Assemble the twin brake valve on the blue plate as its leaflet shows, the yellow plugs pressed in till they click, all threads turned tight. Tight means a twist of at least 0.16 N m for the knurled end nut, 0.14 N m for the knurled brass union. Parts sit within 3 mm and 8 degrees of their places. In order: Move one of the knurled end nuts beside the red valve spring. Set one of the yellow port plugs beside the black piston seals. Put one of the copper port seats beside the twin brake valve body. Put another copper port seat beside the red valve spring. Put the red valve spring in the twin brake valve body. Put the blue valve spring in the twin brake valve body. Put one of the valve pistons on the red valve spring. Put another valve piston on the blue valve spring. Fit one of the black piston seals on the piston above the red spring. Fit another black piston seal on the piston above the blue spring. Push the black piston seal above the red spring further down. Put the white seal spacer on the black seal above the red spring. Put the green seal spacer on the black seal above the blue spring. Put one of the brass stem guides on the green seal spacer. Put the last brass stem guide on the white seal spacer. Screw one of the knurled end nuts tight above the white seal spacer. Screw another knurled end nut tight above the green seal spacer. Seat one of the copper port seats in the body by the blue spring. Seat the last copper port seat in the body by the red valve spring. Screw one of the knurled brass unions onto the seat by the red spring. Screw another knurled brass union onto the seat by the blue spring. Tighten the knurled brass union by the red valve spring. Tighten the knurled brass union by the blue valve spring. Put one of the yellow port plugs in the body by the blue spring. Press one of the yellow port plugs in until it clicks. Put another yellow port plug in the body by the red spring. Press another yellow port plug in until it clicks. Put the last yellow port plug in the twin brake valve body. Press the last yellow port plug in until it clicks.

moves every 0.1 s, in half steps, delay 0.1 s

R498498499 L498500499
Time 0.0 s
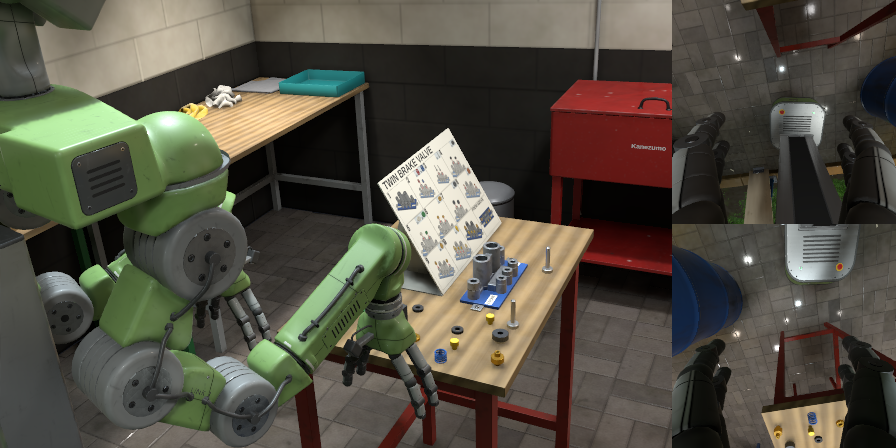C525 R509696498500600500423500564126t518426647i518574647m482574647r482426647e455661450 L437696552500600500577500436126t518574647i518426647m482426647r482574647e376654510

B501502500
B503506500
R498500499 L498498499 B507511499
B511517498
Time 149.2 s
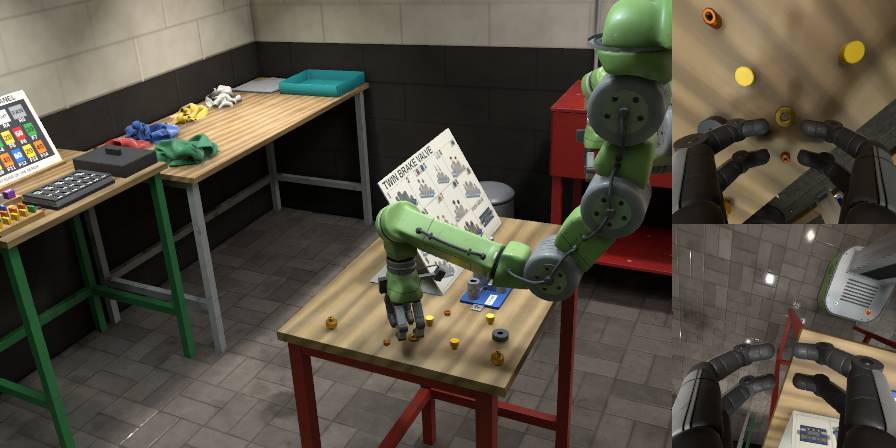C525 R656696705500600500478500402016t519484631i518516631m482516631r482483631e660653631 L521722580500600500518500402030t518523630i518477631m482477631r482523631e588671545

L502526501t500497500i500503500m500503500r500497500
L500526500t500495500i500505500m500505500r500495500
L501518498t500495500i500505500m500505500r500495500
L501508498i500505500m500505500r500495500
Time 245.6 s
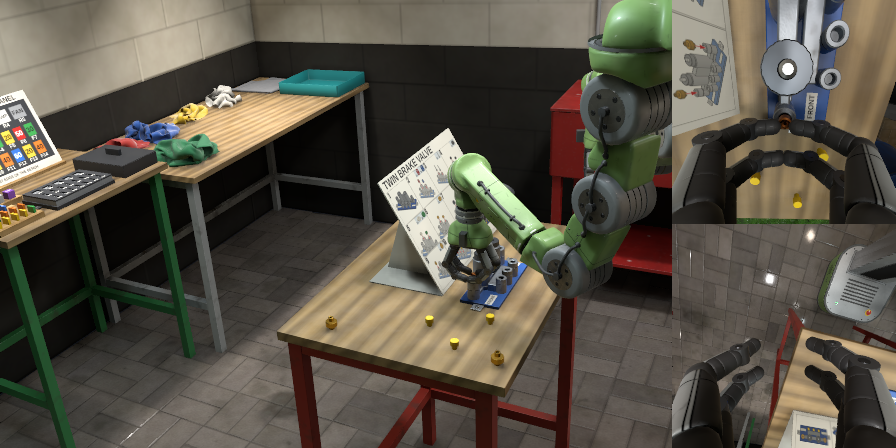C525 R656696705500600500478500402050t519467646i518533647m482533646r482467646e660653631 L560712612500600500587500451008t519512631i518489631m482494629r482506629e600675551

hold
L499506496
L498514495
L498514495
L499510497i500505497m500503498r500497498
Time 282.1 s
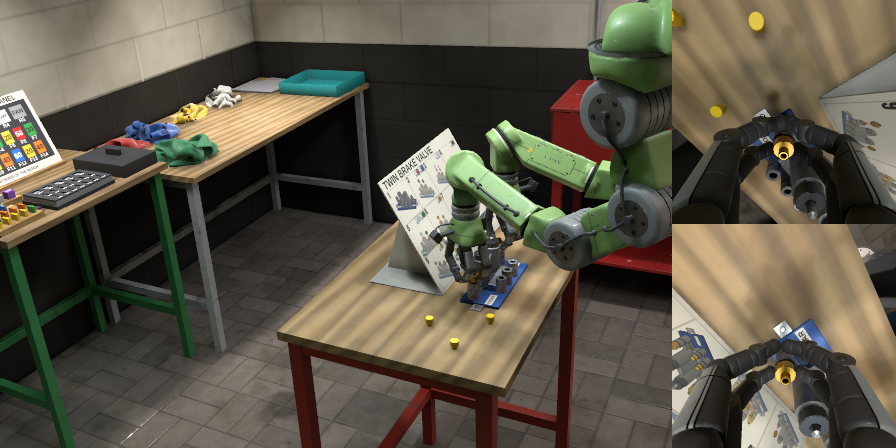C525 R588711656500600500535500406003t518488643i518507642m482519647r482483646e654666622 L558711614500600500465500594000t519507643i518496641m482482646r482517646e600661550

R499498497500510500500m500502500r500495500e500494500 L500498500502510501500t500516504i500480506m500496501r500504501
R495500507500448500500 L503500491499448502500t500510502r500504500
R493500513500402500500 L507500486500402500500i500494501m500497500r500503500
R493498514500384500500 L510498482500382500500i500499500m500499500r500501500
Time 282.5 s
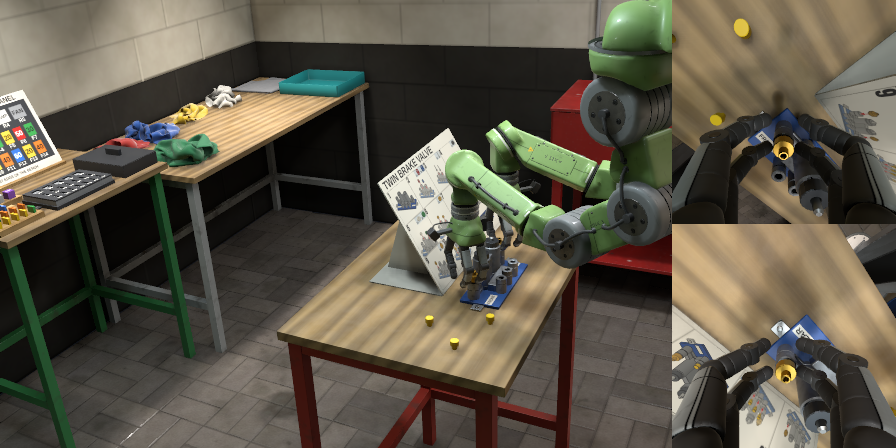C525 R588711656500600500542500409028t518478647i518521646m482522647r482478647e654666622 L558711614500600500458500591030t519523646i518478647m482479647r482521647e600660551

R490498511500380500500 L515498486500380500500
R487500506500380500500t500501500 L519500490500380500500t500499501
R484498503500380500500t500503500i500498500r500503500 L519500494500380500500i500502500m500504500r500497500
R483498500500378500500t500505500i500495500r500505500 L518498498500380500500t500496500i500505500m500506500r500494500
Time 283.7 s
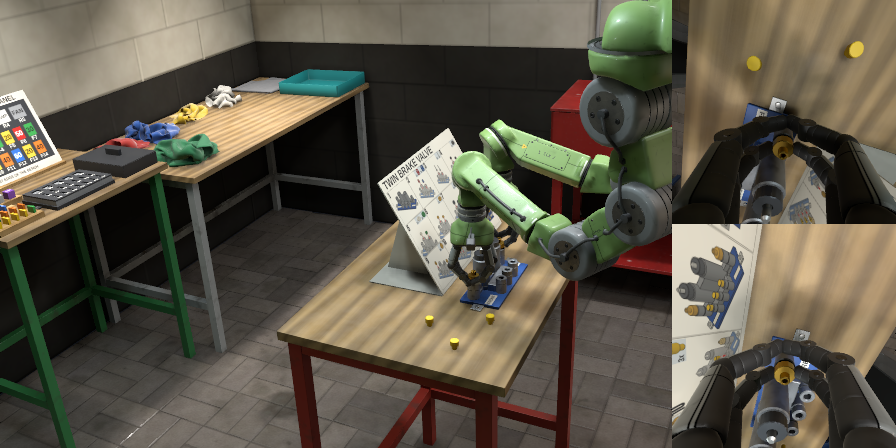C525 R585711659500600500595500468000t518494642i518504640m482518646r482483646e652662623 L561711612500600500405500532000t519507642i518497641m482482647r482517646e602665548

R515498486500620500500t500504497i500493497m500477490r500524489 L486498510502622501500t500499499i500502499m500522491r500479491
R510498484500620500500t500499499i500499499m500483493r500518492 L491498514502622501500t500503500i500497501m500516494r500485494
R506498483500614500500t500490502i500511504m500494498r500505498 L493498513500612500500t500509503i500488504m500506498r500496498
R504498489500572500500t500485504i500519506m500502500r500496500 L497498508500570500500t500513504i500482506m500498500r500503500
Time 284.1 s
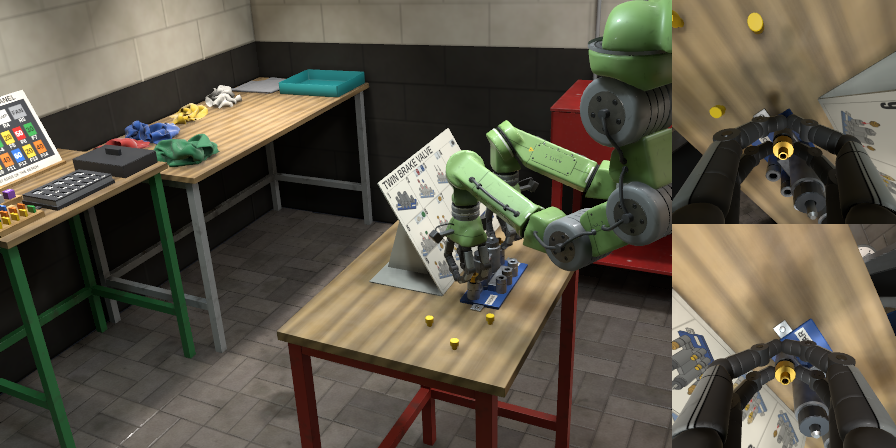C525 R588711656500600500535500406000t518491642i518505641m482519646r482483646e655666622 L558711614500600500466500594000t519510643i518495641m482482647r482518647e600661550

R501498496500526500500t500487504m500503501r500495501 L499498502502526501500m500496500r500504500
Li500491502
Rt500498501
Ri500501500 Li500499500
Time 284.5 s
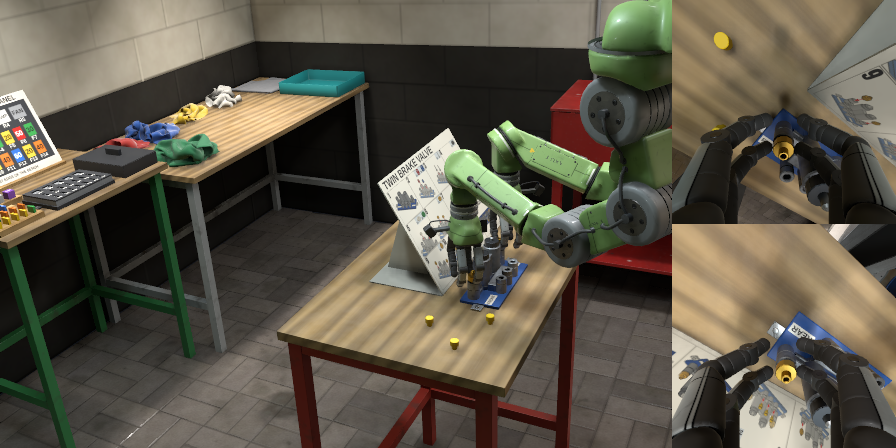C525 R588711655500600500514500401029t518477646i518522647m482522647r482479647e655667621 L558711615500600500486500599028t519522647i518478647m482478647r482522647e600660551

Rt500501500m500499500
R501498496 Lt500499500
Ri500499500 Lm500501500r500499500
Rt500501500
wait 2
R501500498500496500500 L501498498500496500500
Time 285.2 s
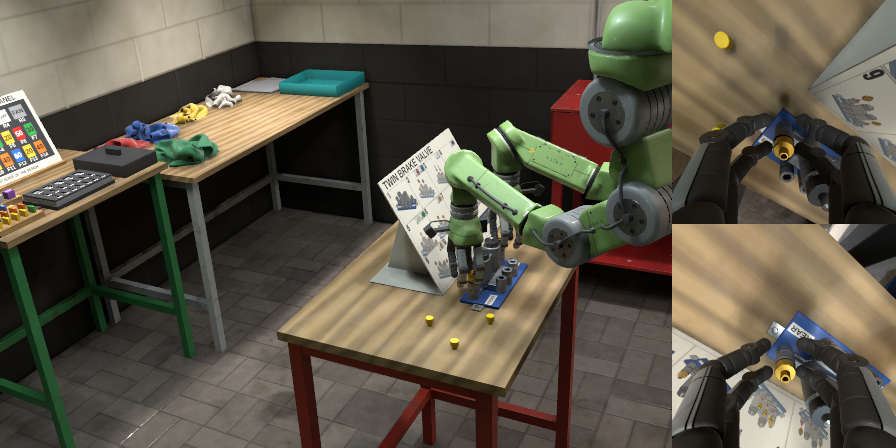C525 R588711655500600500514500401028t518478646i518522646m482522647r482478647e655667621 L558711615500600500486500599028t519521647i518478647m482479647r482521647e600660551

R502500501500482500500 L501498496500482500500
R497500508500442500500 L505500491500442500500
R495500513500404500500e495496502 L508500484500404500500e506508489
R492498512500384500500 L512498483500384500500
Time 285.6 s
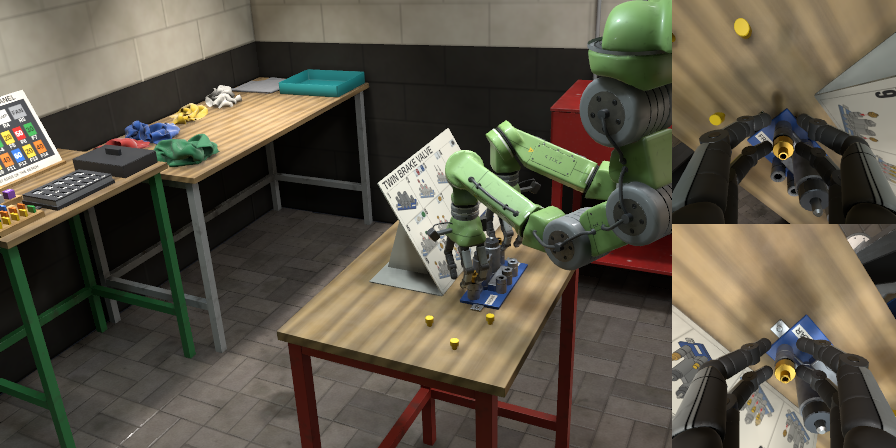C525 R588711656500600500542500409027t518479646i518522646m482522647r482478647e655666622 L558711614500600500458500591028t519521647i518478647m482479647r482521647e600661551

R488498511500380500500 L515498486500380500500
R487498508500380500500 L517500489500380500500
R485498505500380500500t500503500i500497500m500496500r500504500 L517500493500380500500t499497500i500503500m500503500r500497500
R484498498499380502500t500505500i500495500m500494500r500506500 L520500498500380500500t500495500i500505500m500506500r500495500
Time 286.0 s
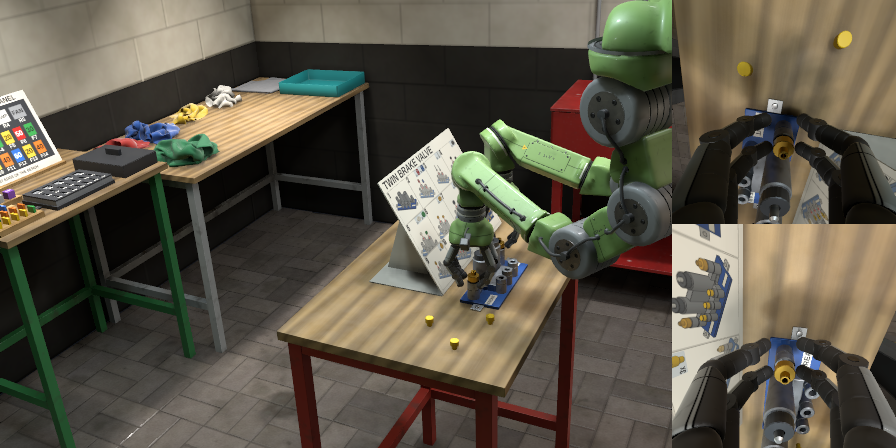C525 R585711658501600500597499476027t518479646i518522646m482521647r482478647e652664623 L561711611500600500403500524027t519521647i518478647m482479647r482521647e602664548

R484498497501388503500t500505500m500494499 L518498502501388498500t500495500i500505500m500501500r500495500
R491498497502434501500t500504500i500495500m500499499r500501499 L511498500501434498500t500496500i500505500r500499500
R500498500500490500500t500506497i500490496m500486495r500513495 L503500499500490500500t500493497i500511496m500514495r500488495
R510498501500552500500t500515493i500478490m500473488r500527488 L492500497500552500500t500485493i500523489m500528488r500474488
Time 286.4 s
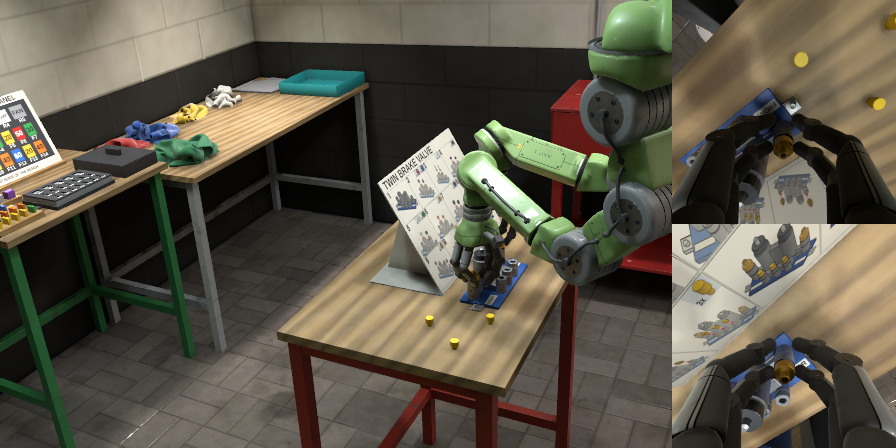C525 R582711658501600500593499537015t518485646i518516646m482520647r482481647e650661624 L564711611500600501407500463015t519515646i518484647m482480647r482519647e603667547

R516498502502598501500t500520489i500471483m500464481r500536481 L486498497500598500500t500481490i500528484m500535482r500467483
R518498498502618501500t500514493i500480489r500534482 L484498498500618500500t500488493i500518489m500532483r500469484
R519498494500620500500t500506498i500491496m500474488r500526488 L484498503499620502500t500495497i500507496m500524489r500478490
R516498491500620500500t500498501i500501501m500483494r500516494 L485498507499620502500t500503501i500497502m500514495r500487496
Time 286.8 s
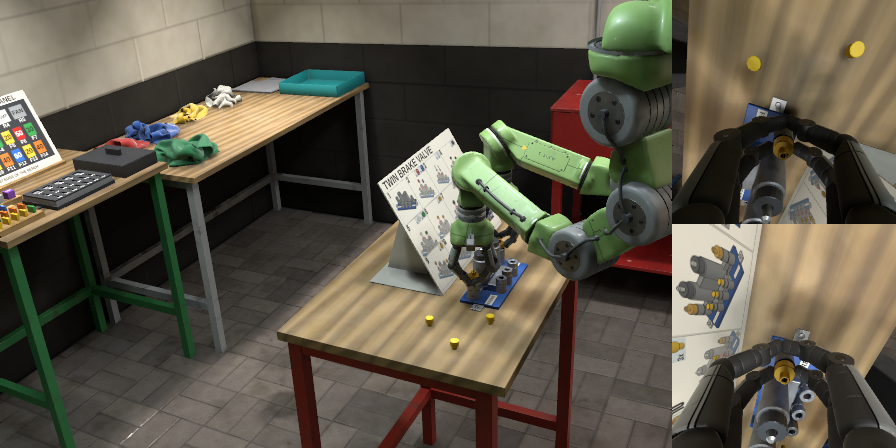C525 R585711658500600500595500468000t518493642i518504641m482518647r482483646e652663623 L561711612500600500405500532000t519507642i518496641m482482646r482517646e602664548

R515498486500622500500t500495501i500506502m500488496r500511496 L486498510500620500500t500507502i500492503m500509497r500492497
R512498483500622500500t500493502i500509503m500491497r500508497 L489498513500622500500t500508502i500490503m500506498r500495498
R508500484500612500500t500490503i500513504m500498499r500501499 L493498513502612501500t500509502i500488503m500501499r500500499
R503498491500566500500t500490503i500513504m500503500r500497500 L497498508502566501500t500509502i500488503m500498500r500503500
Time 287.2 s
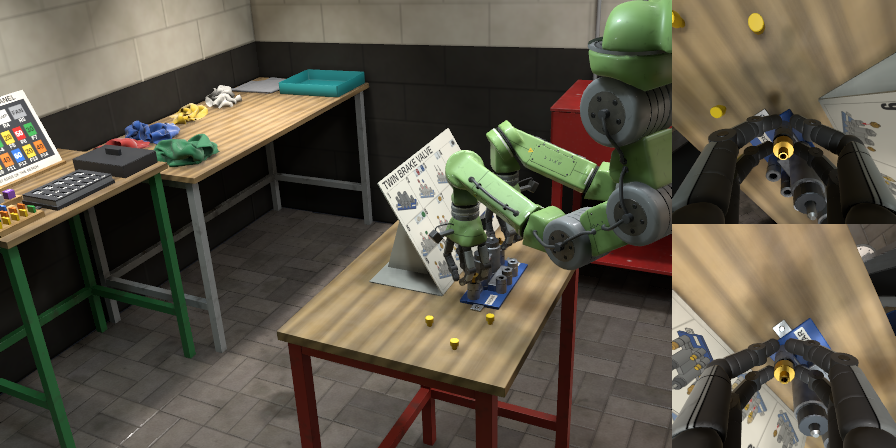C525 R588711656500600500534500406008t518487644i518511644m482519647r482482647e654667622 L558711614500600499466501594011t519515644i518488644m482481647r482518646e600660551

R501498498500508500500r500496500 L500498500500510500500m500497500r500503500
R498500506500448500500i500505501m500502499 L505498491500448500500t500503501
R496500511500404500500 L508500484502402501500i500499501
R492500512500384500500 L512500483500382500500
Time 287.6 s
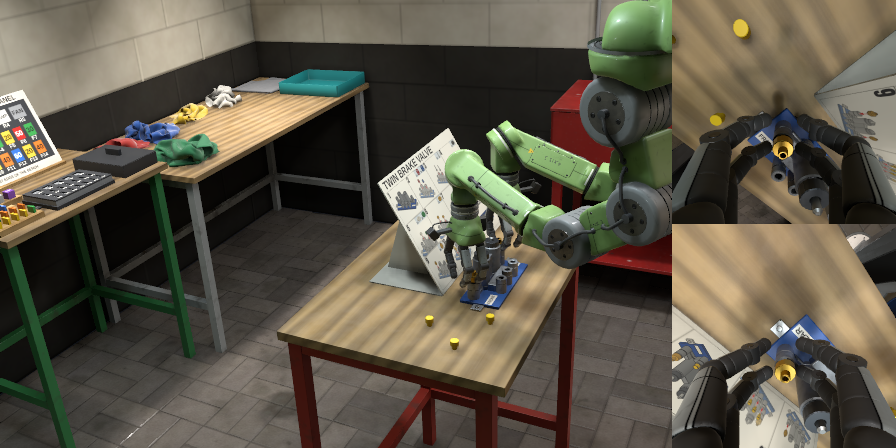C525 R588711656500600500542500409027t518478647i518521647m482522647r482478647e654668622 L558711614500600500458500591028t519522646i518478646m482478647r482521646e600660551

R488498511500380500500m500499500 L515498486500380500500
R487498508500378500500m500499500r500501500 L517500489500380500500
R485498505500378500500t500503500i500497500m500498500r500503500 L518500491500380500500t500498500i500504500m500503500r500498500
R483500500500380500500t500506500i500494500m500496500r500505500 L520500498500380500500t500496500i500506500m500505500r500495500
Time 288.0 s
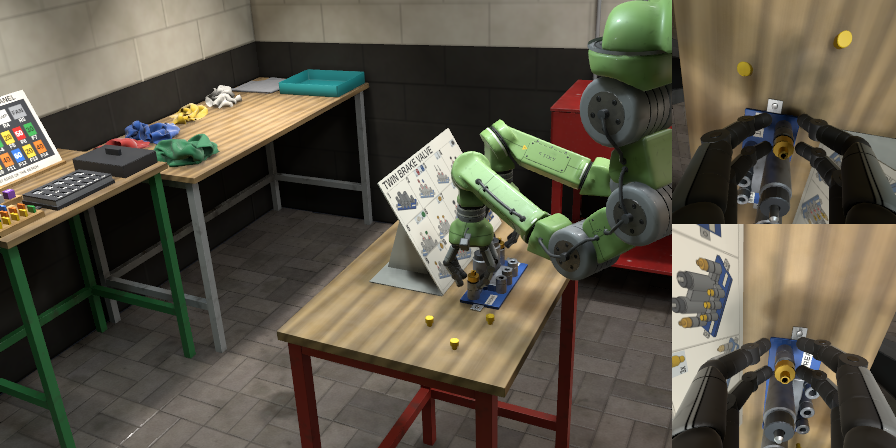C525 R585711658501600500597499476028t518478647i518522647m482521646r482478647e652664623 L561711611500600500403500524028t519522646i518479647m482478647r482522646e602664548

R484498497499388502500m500496500r500505500 L519500500500388500500t500496500i500506500m500505500
R492498497499434502500t500504500i500495500m500499500r500505500 L511498500501434498500t500496500m500500499r500495500
R501498498502492501500t500507497i500489496m500489496r500512496 L503498499501490498500t500498499i500505498m500506498r500495498
R509498499502552501500t500515492i500478489m500476489r500525488 L492500497500552500500t500488495i500519491m500522491r500480492
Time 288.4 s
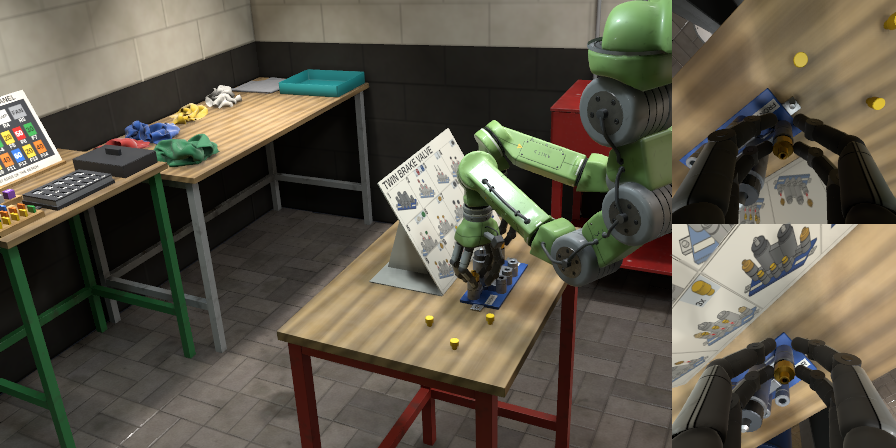C525 R582711658500600500593500537015t518485647i518515647m482520647r482481648e650661624 L564711611500600500407500464016t519517646i518485647m482479647r482518647e603667547

R517498500500598500500t500518490i500474485m500470485r500531483 L486500497500598500500t500478489i500532481m500536481r500466481
R520498497500618500500t500510494i500485491m500473487r500527486 L483498500500618500500t500475486i500534476m500543473r500459474
R519498494500620500500t500503499i500495498m500482493r500519492 L484498503500620500500t500484491i500523486m500539478r500463479
R519498490500620500500t500495502i500505503m500492498r500509497 L485496505499620502500t500491495i500513493m500531485r500472486
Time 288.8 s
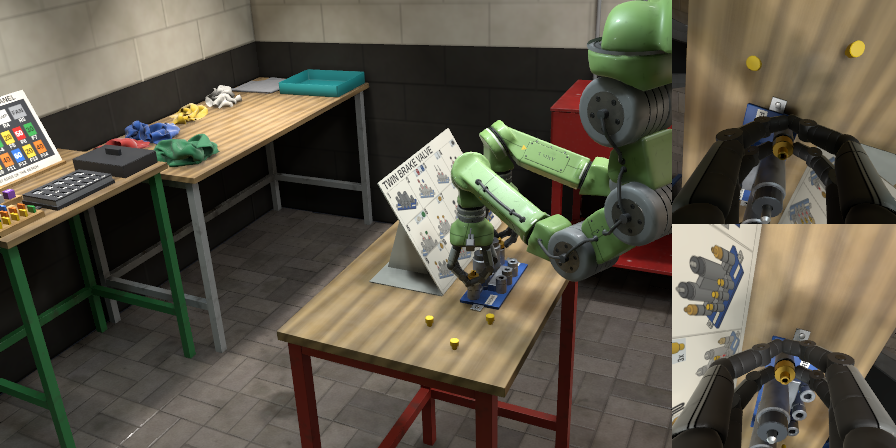C525 R585711658500600500595500468000t518493642i518504641m482518646r482483646e652664623 L561711612501600500405501533000t519508643i518499640m482482646r482516646e602665548

R515498486500620500500t500492503i500511504m500497499r500503499 L488496511501620503500t500495497i500508496m500526489r500476489
R510498482500620500500t500492503i500511504m500498500r500502499 L491496514502622501500t500500499i500501499m500520492r500482493
R509498482500612500500t500491502i500511503m500501500r500499500 L493496513500612500500t500508502i500488504m500507498r500495498
R504498489500566500500t500492501i500509502m500502500r500497500 L497498508500566500500t500514503i500479506m500498500r500503500
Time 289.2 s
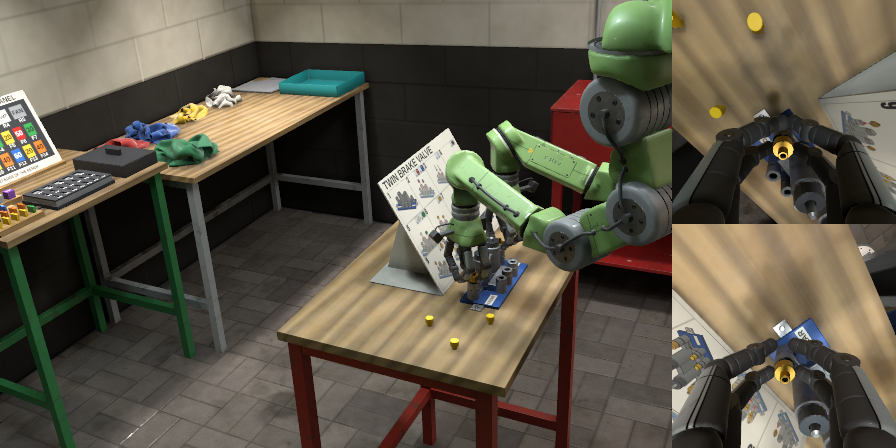C525 R588711656500600500535500406014t518485646i518514645m482520647r482481647e654668622 L558711614500600500466500594000t519511643i518497641m482482646r482517646e600661550

R503500499501510498500t500495501r500497500 L501498498502508501500t500512503i500480505m500497500r500504500
R498500506501448498500 L503498491502448501500t500506502i500488502m500497500r500504500
R494500511500402500500 L508500484500402500500i500496501
R491500514498382499500 L512500483500382500500r500501500
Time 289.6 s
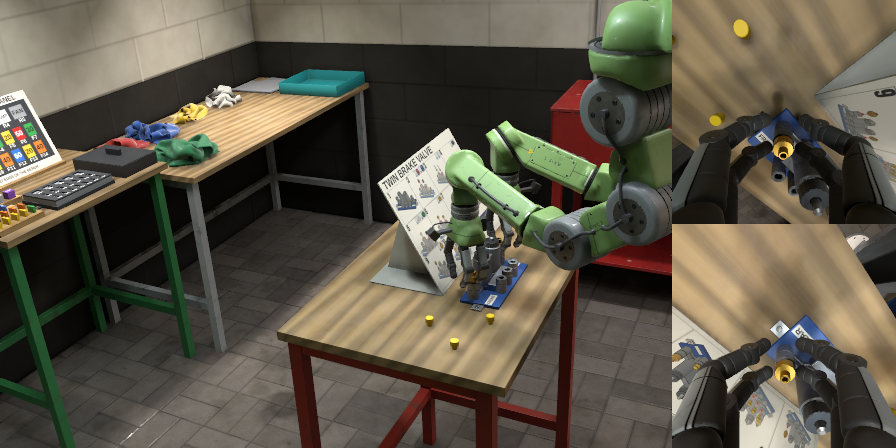C525 R588711656500600500542500409027t518478647i518521647m482522646r482478647e654668622 L558711614500600500458500591030t519523646i518477646m482479647r482522646e600661551

R489498513500380500500 L514500486500380500500t500499500r500499500
R487498508500380500500 L517500489500380500500i500501500r500499500
R484498503499380502500t500503500i500497500m500498500r500503500 L519500494500380500500t500498500i500503500m500503500r500498500
R483498500499380502500t500505500i500495500m500495500r500506500 L520498498500380500500t500495500i500506500m500505500r500496500
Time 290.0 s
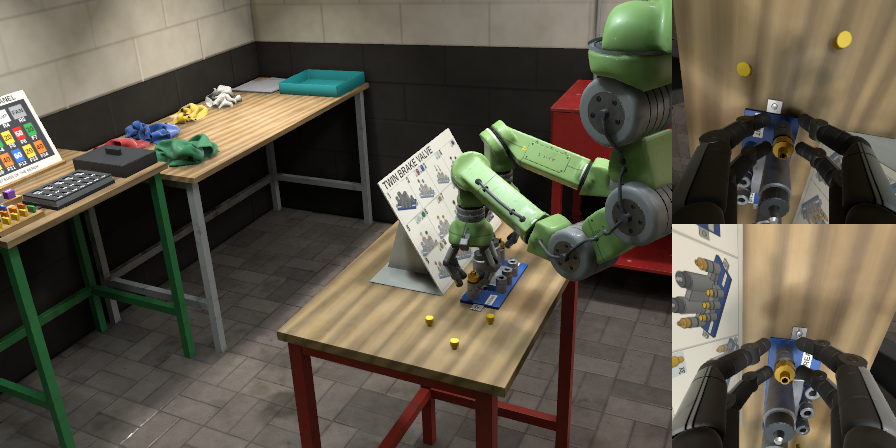C525 R585711658501600500597499476027t518478647i518521647m482522646r482478647e652664623 L561711611500600500403500524029t519522647i518478647m482478647r482522646e602665548

R486498497500388500500t500505500i500495500 L519498500500388500500t500495500i500506500m500505500r500496500
R492498497500434500500t500501499i500498499m500499499r500502499 L511500500501434498500t500495500i500506500m500501500r500496500
R501498498501490503500t500508496i500488495m500487495r500514494 L503500499501490498500t500499500i500502499m500503499r500499500
R509498499501552503500t500517492i500475488m500474488r500527487 L492500497500552500500t500492497i500513495m500515495r500487495
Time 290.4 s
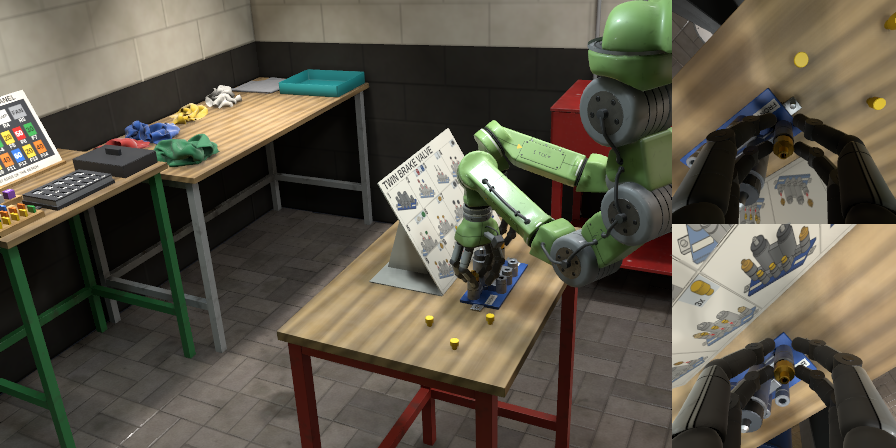C525 R582711658501600500593500537017t518483646i518516646m482519646r482481647e649661624 L564711611500600500407500463017t519516647i518484647m482480647r482519647e603668547

R517498500500598500500t500525486i500465478m500461477r500540476 L486500497500598500500t500483492i500525487m500529487r500473488
R520498498500618500500t500522486i500469478m500456471r500545470 L484498498500618500500t500477488i500532481m500538479r500464480
R519498494500620500500t500516491i500478486m500463478r500538477 L482498502499620502500t500486492i500521488m500535481r500466482
R517496489500620500500t500509496i500487493m500471486r500530485 L485498507499620502500t500493496i500511494m500527487r500474488
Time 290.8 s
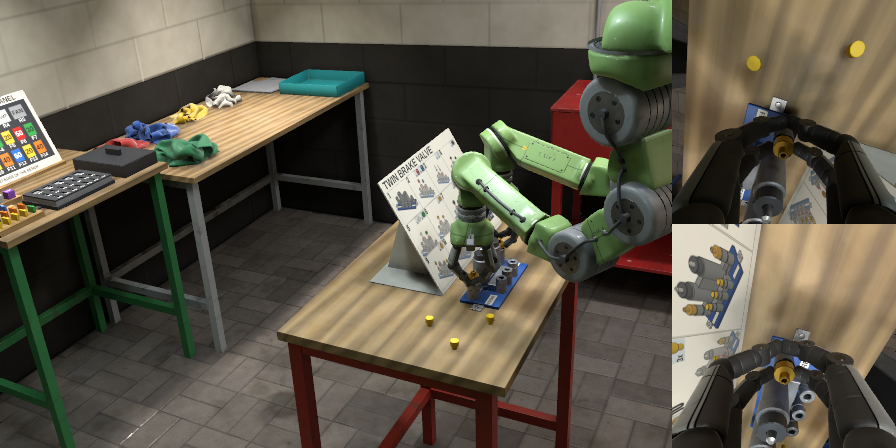C525 R585711658500600500595500468000t518493642i518503640m482517645r482483646e652664623 L561711612501600500405500532000t519508643i518498641m482483646r482517646e602665548

R514496486500622500500t500505497i500493496m500476489r500525488 L486498510500622500500t500497498i500505497m500522490r500479491
R510498484500622500500t500500499i500499499m500482493r500519492 L490498511502620501500t500501499i500499499m500517493r500485494
R508498484500610500500t500491502i500511504m500494498r500506498 L493498513502610501500t500509502i500488504m500506498r500496498
R504498489500564500500t500485504i500520506m500502500r500497500 L497498508502566501500t500514504i500481506m500498500r500503501
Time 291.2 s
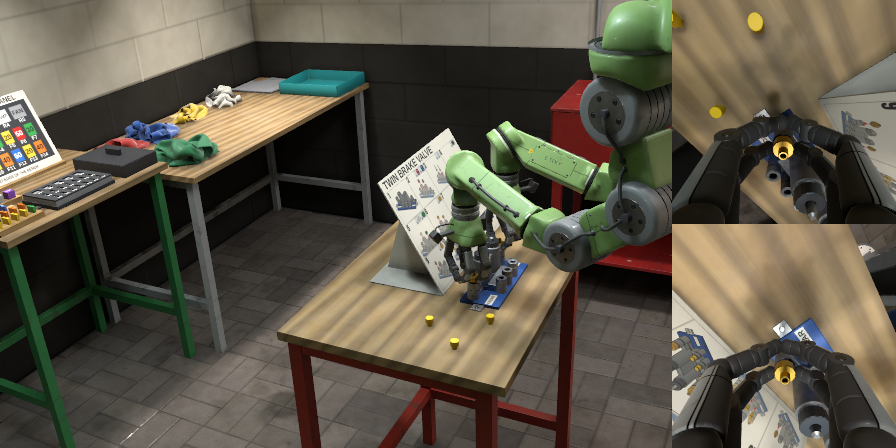C525 R588711656500600500534500406000t518491642i518504641m482519646r482483646e654668622 L558711614500600500465500594000t519510643i518496641m482482647r482518646e600662551

R501498498498510499500m500503501r500496501 L500498500500510500500i500483505m500496500r500504500
R498498506498448499500r500496500 L503500491500448500500
R493500513500402500500t500498501i500504501m500502500 L508500484500402500500t500501500r500502500
R491500514500384500500t500500501i500501500m500501500r500499500 L512498483500382500500i500499500
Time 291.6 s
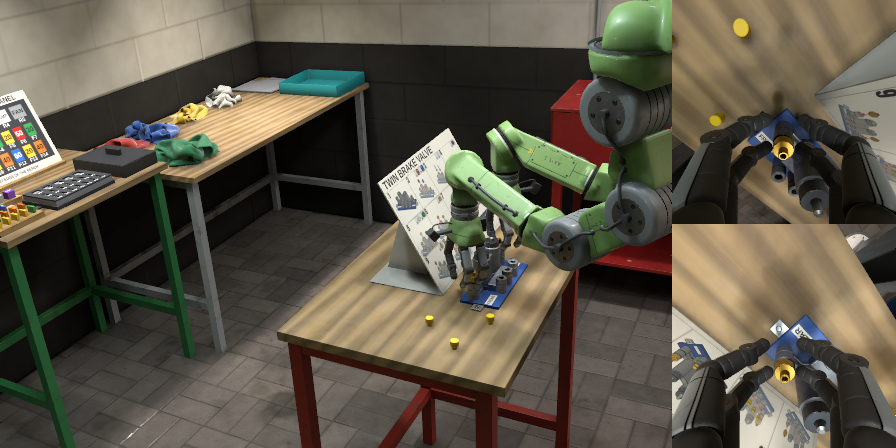C525 R588711656500600499542500409030t518477646i518523647m482522647r482479647e654668622 L558711614500600500458500591029t519523647i518478646m482478647r482522646e600661551

R490498511500380500500m500499500 L515498486500380500500
R487498506502378501500t500501500i500499500m500499500 L519500490500380500500
R484498503502378501500t500503500i500498500m500497500r500503500 L519500494500380500500t500498500i500503500m500503500r500498500
R483498500500380500500t500506500i500495500m500495500r500505500 L518500498500380500500t500496500i500505500m500505500r500495500
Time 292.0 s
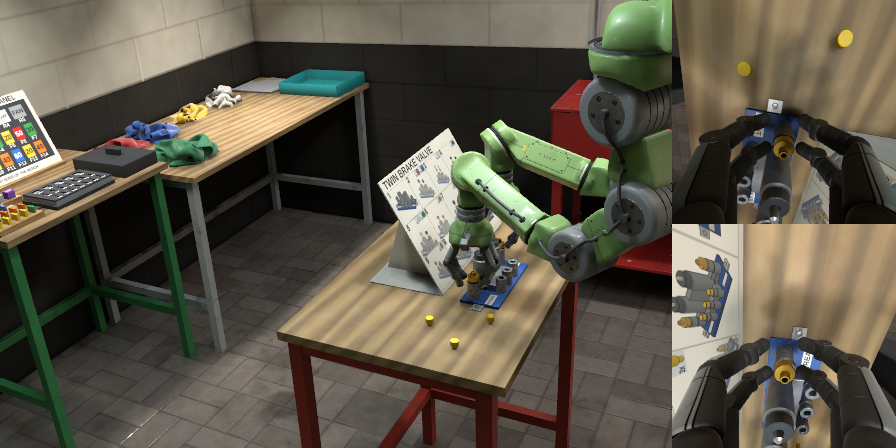C525 R585711658500600500597500476029t518477647i518523647m482521647r482478647e652664623 L561711611500600500403500524029t519522646i518478647m482478647r482522646e602665548

R484498498500390500500i500495500m500495500r500505500 L517498500500388500500t500496500m500505500
R492498497499434502500t500505500i500495500m500500499r500505500 L511500500500434500500t500496500i500505500m500501500r500495500
R501498498499490502500t500503499i500496499m500494498r500505498 L503500499500490500500t500496500i500504500r500499500
R511500500500554500500t500512495i500483493m500480492r500519492 L492498497498552499500t500493498i500512496m500514495r500487496
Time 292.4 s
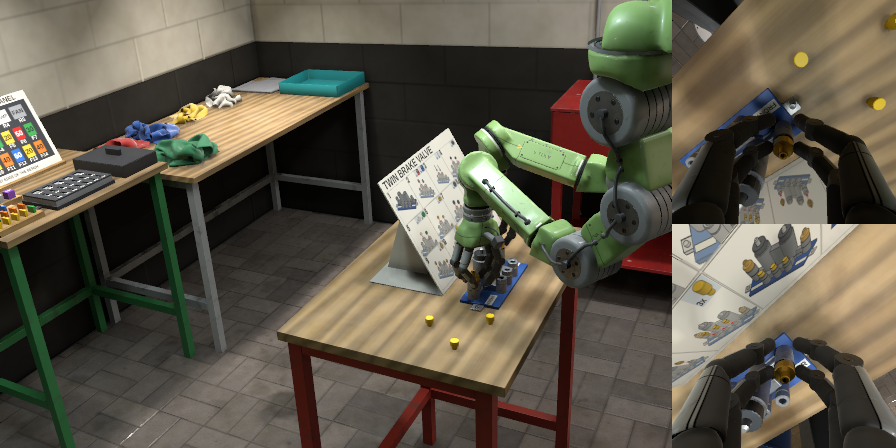C525 R582711658500600500593500537017t518484647i518517647m482520647r482481647e650661624 L564711612499600500407500463018t519517646i518483647m482480647r482519647e603668547

R517500500500598500500t500520490i500472485m500468484r500531484 L486498497498598499500t500483491i500526486m500531485r500471485
R520498498502618501500t500519489i500473484m500465481r500534481 L483500500500618500500t500475485i500535476m500542474r500459474
R519498494502620501500t500509495i500486493m500470486r500529486 L484498503502620501500t500485491i500522486m500538478r500464479
R517498489500620500500t500502499i500496499m500479492r500520492 L485496505502620501500t500492496i500512494m500530485r500472486
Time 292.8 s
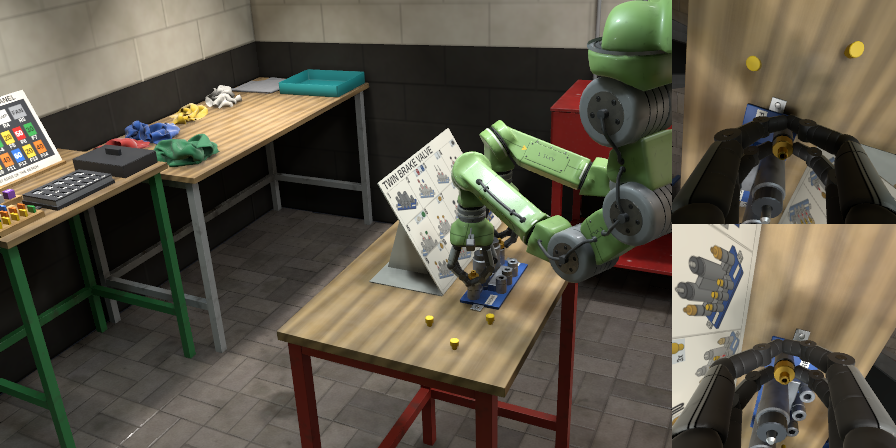C525 R585711658500600500595500468000t518494642i518504641m482518646r482483646e652664623 L561711612500600500405500532000t519507642i518498640m482482646r482516646e602666548

R515498486500622500500t500498501i500502501m500484495r500515495 L488498511500622500500t500496498i500506497m500525489r500477490
R510498482500622500500t500495501i500505502m500488496r500511496 L491498514500622500500t500501500i500500499m500519493r500483493
R508498484500612500500t500489503i500512504m500497499r500503499 L493496513502612501500t500509503i500489504m500507498r500495498
R504498489500570500500t500487503i500516504m500502500r500497500 L497498508502570501500t500514504i500481506m500498500r500503500
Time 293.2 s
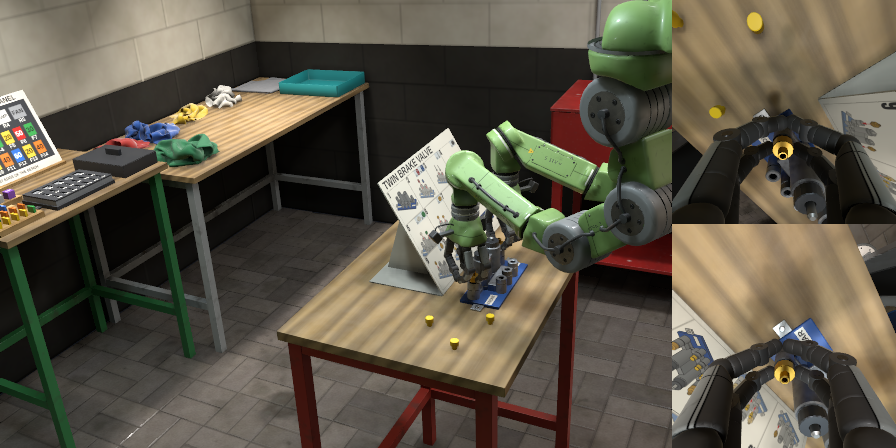C525 R588711656500600500534500406002t518490644i518508643m482519647r482482646e654668622 L558711614500600500466500594000t519510643i518496641m482482646r482517646e600662551

R499498496500526500500i500513503m500503500r500496500 L499498502500526500500i500482505m500497500r500504500
Rr500496500 Li500489503m500497500
Rr500498500 Li500496501r500502500
R503500499i500501500
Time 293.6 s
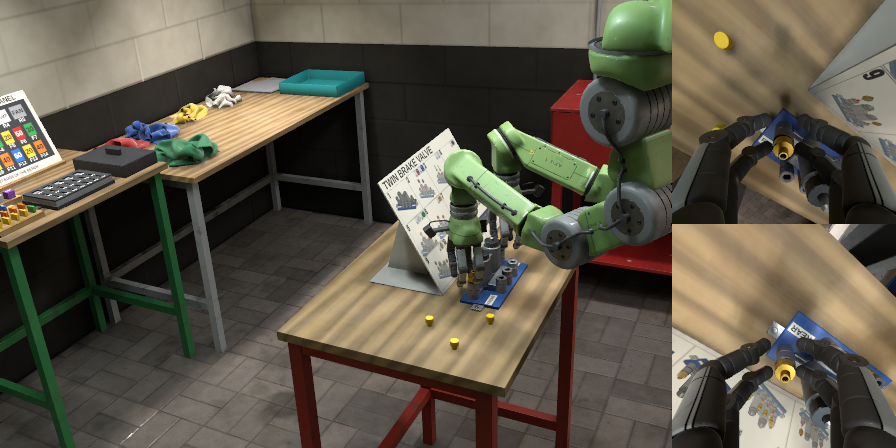C525 R588711655500600500514500401028t518478646i518522646m482522647r482478647e655669622 L558711615500600500486500599029t519522646i518478647m482479647r482521646e599661552

R503500499500494500500i500499500 L503500497502496501500
R502500501500482500500 L504500495502482501500
R498498506500444500500t500501500 L504500489500442500500t500499500i500501500
R494498511500404500500 L507500486500404500500
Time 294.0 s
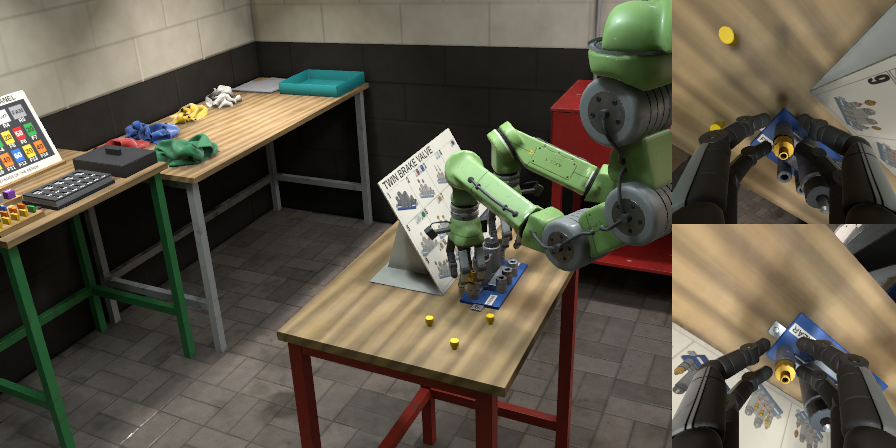C525 R588711655500600500525500403028t518478646i518522646m482522647r482478647e655669622 L558711615500600501475499597030t519523646i518477647m482478647r482522646e600661551

R491498514500384500500 L512500485500384500500r500499500
R490500511500380500500 L515498486498380499500
R487500508500378500500 L517498489498380499500
R483498505500378500500t500502500i500498500m500497500r500503500 L517500493500380500500t500498500i500503500m500503500r500498500
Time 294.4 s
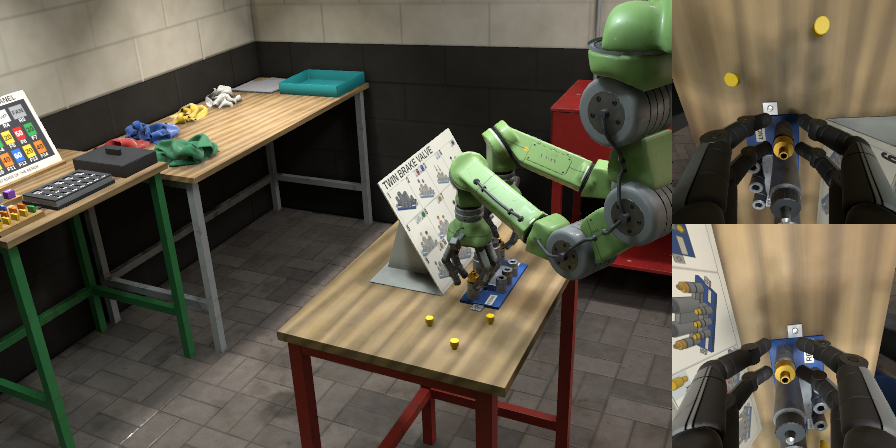C525 R586711658500600500589500455027t518479646i518521646m482522647r482478647e652666623 L560711612500600500411500545028t519522646i518478647m482478647r482521646e601665549

R483498500500380500500t500504500i500496500m500495500r500505500 L518500498500380500500t500495500i500505500m500505500r500496500
R484498497499390502500t500504500i500496500m500495500r500505500 L519500500500388500500i500505500m500505500r500496500
R492498497499434502500t500504500i500496500m500500499r500505500 L511498500500434500500t500495500i500505500m500501500r500496500
R501498498502490501500t500502499i500496499m500493498r500505498 L503498499500490500500t500497499i500505498m500507498r500494498
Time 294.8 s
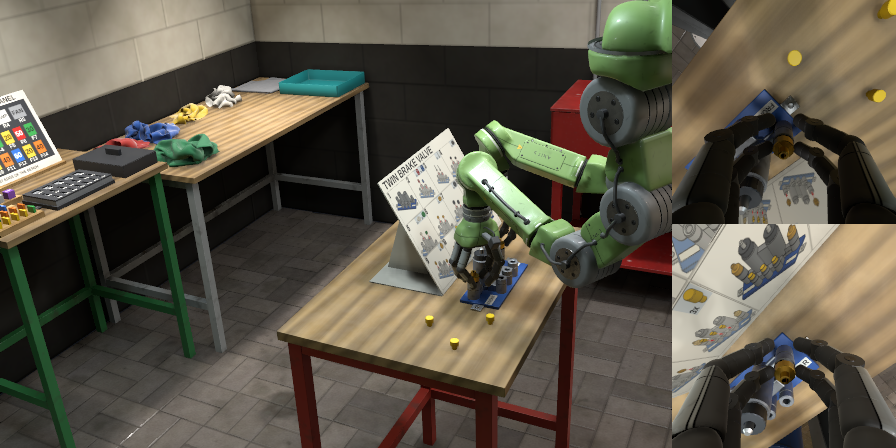C525 R582711658500600499594500535019t518483646i518518646m482520647r482481647e650662624 L564711612499600500406500465018t519517646i518483647m482480647r482519647e603668548

R511500500502554501500t500512495i500481492m500477491r500521491 L492500497500552500500t500488494i500519491m500522490r500479491
R517500500500598500500t500522489i500468482m500463481r500536480 L486500497500598500500t500479489i500531482m500536481r500467482
R520498497500616500500t500525486i500466477m500457473r500542473 L484498498500618500500t500480489i500528482m500538478r500464479
R519498494500620500500t500515491i500479486m500462477r500538477 L484498503500620500500t500488494i500517490m500534482r500468483
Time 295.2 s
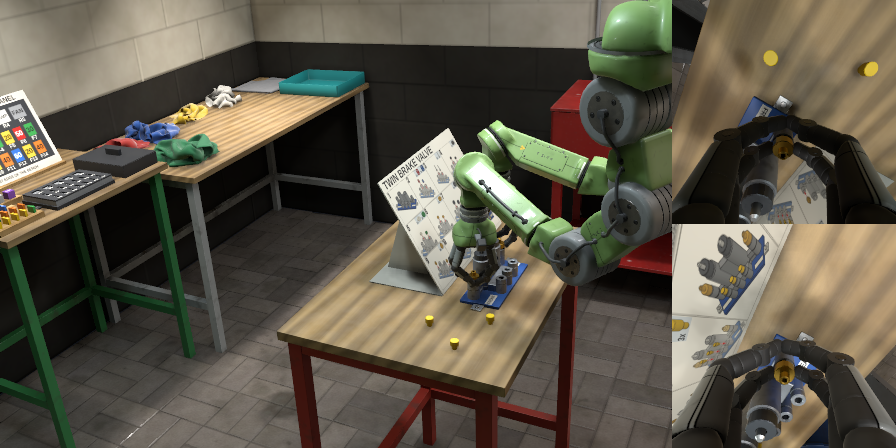C525 R584711659500600500599500490000t518493642i518503640m482517646r482483646e651663624 L562711611500600500401500511000t519507642i518497640m482482646r482517646e602667548

R517498489500622500500t500508495i500488494m500470485r500530485 L485498507500620500500t500495497i500507496m500525488r500477489
R514496486500622500500t500504497i500494496m500475488r500525488 L486496510500620500500t500499499i500502499m500520492r500482493
R510496484500620500500t500499499i500500499m500481492r500519492 L490496511502620501500t500503500i500497501m500515494r500487495
R508498484500610500500t500491502i500512504m500494497r500506497 L493498513502612501500t500510502i500488504m500505498r500496498
